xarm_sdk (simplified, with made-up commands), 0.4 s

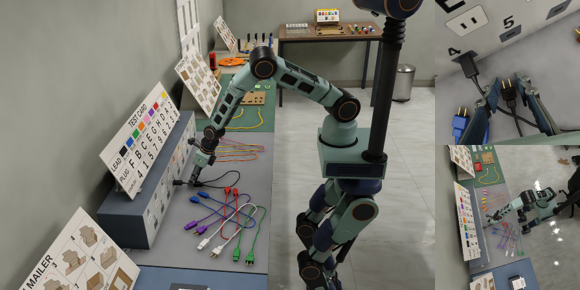R 634 25 27, 42 -9 -90, -21 -98 0, 34. Base. Camera 260 1380 968, 16 -86 -48, -99 -15 -7
arm.set_servo_cartesian([634.1, 24.7, 26.8, 179.9, -25.3, -11.9])
arm.set_gripper_position(210)
base.move(0.0, 0.0, 0.0)

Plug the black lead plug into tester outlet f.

arm.set_servo_cartesian([618.9, 27.0, 27.6, 180.0, -25.4, -11.9])
